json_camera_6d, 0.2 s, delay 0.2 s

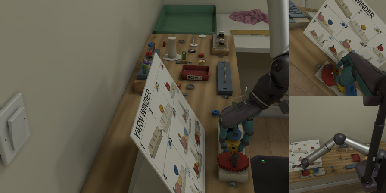R 232 133 983, 4 88 48, -100 4 1, 11, tips 14 29 124, 15 64 125, 7 45 63, -10 43 56, -22 42 51. Base. Camera 673, -3 -88 -48
{"arm": {"position": [0.232, 0.133, 0.983], "rotation": [0.013, 0.478, -0.878, -0.999, 0.039, 0.006], "gripper": 0.011, "thumb": [0.014, 0.029, 0.124], "index": [0.015, 0.064, 0.125], "middle": [0.007, 0.045, 0.063], "ring": [-0.010, 0.043, 0.056], "little": [-0.022, 0.042, 0.051]}, "base": [0.000, 0.000, 0.000]}

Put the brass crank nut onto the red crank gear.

{"arm": {"position": [0.234, 0.138, 0.985], "rotation": [0.014, 0.475, -0.880, -0.999, 0.034, 0.003], "gripper": 0.000, "thumb": [0.014, 0.037, 0.121], "index": [0.016, 0.055, 0.123], "middle": [0.007, 0.045, 0.063], "ring": [-0.010, 0.043, 0.056], "little": [-0.021, 0.041, 0.052]}, "base": [0.000, 0.000, 0.000]}
